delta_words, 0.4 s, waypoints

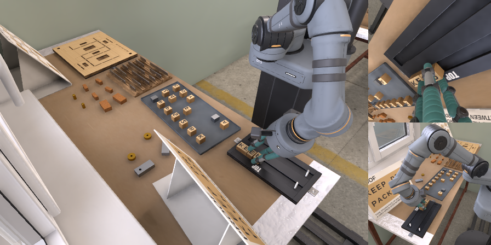R 203 633 524, -27 88 39, 62 47 -63, 31. Base. Camera 1474, -2 69 73, 100 3 0

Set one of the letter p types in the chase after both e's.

R left 1 down 5 away 4 tipnear 3 tipleft 3 close 5 B500500500
